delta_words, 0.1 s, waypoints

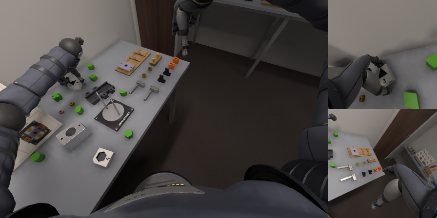R 49 219 388, 0 100 0, -15 0 99, 96, tips 15 -12 123, 21 106 124, 4 106 125, -13 107 122, -28 104 102. L -454 483 474, 0 100 0, 100 0 0, 70, tips 15 -4 124, 24 -90 125, 7 -90 125, -10 -41 66, -21 -39 60. Base. Camera 505, 0 84 55, 100 0 0

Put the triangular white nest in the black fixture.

R right 0 L right 0 cw 1 close 4t500496500i500504500m500504500r500500500l501500500 B500500500
